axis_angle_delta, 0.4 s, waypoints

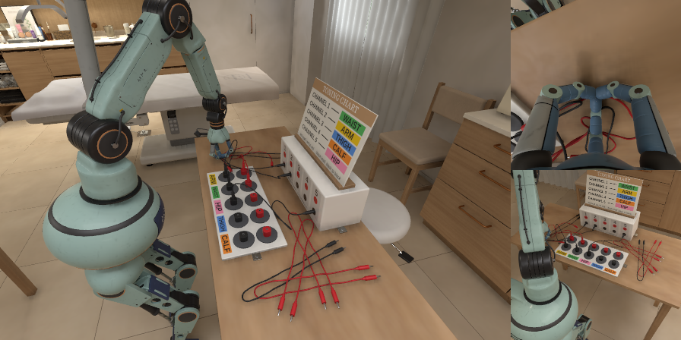R 304 288 0, -1 0 -100, 74 67 0, 0, tips 0 -7 133, 7 4 134, -7 4 134. Base. Camera 232 -704 612, 18 80 -57, 97 -24 -2

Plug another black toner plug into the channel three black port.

position: -2.9 2.0 -0.1; rotation: -0.55 0.81 0.17 0.1; thumb: 0.0 1.0 -0.7; index: -1.3 -0.7 -1.0; middle: 1.3 -0.7 -1.0
base: 0.0 0.0 0.0
